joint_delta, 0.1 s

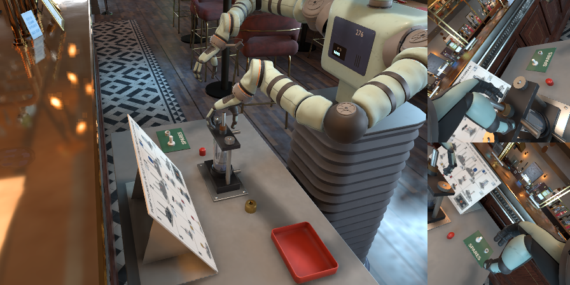R joints 52 83 -55 124 75 -67 72, 449 -279 263, 0 0 -100, 99 17 0, 38, tips 13 14 105, 20 65 105, 6 65 106. L joints 66 33 -65 103 66 -91 90, 479 -2 221, 0 0 -100, -94 34 0, 47, tips 13 -10 105, 20 -69 106, 5 -70 105. Torso joints 352. Base. Camera 783 818 750, -26 -78 -56, -95 31 1

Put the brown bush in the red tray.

R500500500500500500500501t500499500i500501500 L500500500501500500500498t500497500i500502500m500502500 B500500500
